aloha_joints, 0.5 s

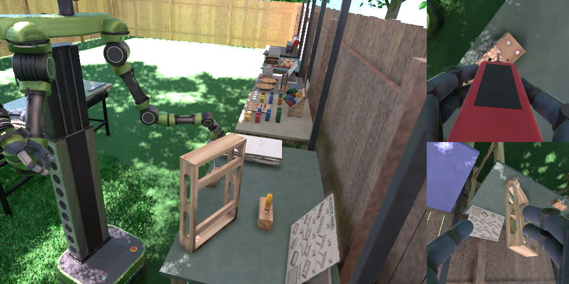R joints 53 26 129 38 -108 -153, 451 -474 1371, 39 41 -82, -77 63 -5, 55, tips 0 -37 145, 12 35 146, -12 36 147. L joints 34 17 75 -13 -54 -161, 531 551 976, -1 0 -100, 64 77 -1, 35, tips 0 25 144, 12 -27 146, -12 -27 146. Torso joints 831. Base. Camera 1229 -900 1867, -39 80 -46, 88 47 6
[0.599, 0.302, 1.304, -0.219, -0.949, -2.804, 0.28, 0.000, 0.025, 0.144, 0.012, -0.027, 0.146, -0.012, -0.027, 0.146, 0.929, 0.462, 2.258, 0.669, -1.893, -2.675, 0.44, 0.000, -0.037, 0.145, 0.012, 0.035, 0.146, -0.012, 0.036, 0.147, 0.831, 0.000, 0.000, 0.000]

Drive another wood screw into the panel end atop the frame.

[0.601, 0.313, 1.238, -0.214, -0.894, -2.793, 0.16, 0.000, -0.016, 0.121, 0.012, 0.009, 0.132, -0.012, 0.009, 0.131, 0.928, 0.462, 2.258, 0.667, -1.893, -2.675, 0.44, 0.000, -0.036, 0.145, 0.012, 0.035, 0.146, -0.012, 0.036, 0.147, 0.831, 0.000, 0.000, 0.000]
